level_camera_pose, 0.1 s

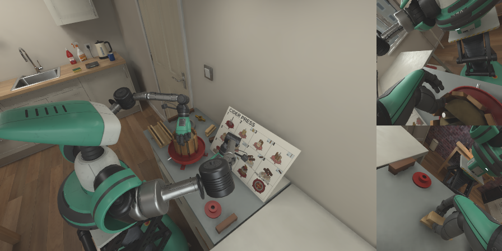R 63 796 517, 0 100 0, -85 0 -53, 18, tips 15 30 124, 24 63 125, 7 63 125, -10 40 61, -21 39 55. L -107 648 649, -1 100 2, 13 -1 99, 16, tips 15 -31 124, 23 -62 125, 6 -63 125, -10 -40 62, -22 -39 56. Base. Camera 831, -7 64 76, 99 11 0
R516699379500600500415500447018t500500500i500500500m500500500r500500500l500500500 L473662412499600502513499599016t500500500i500500500m500500500r500500500l500500500 B500500500

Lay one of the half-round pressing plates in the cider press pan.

R516699379500600500415500447004t502523492i498487496m499488495r500500498l500500499 L473662412499600502513499599017t499501500r500499503l501500502
